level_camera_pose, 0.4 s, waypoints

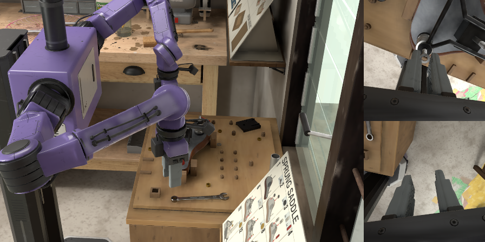R -19 756 954, 0 100 0, 36 0 -93, 34. L -39 848 1432, 0 100 0, 19 0 -98, 15. Base. Camera 1793, 0 53 85, 100 -1 0
R495689489500600500536500407034 L490712608500600500519500402015 B500500500

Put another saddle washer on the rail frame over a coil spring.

R495689488 L490718608500600499519499402010
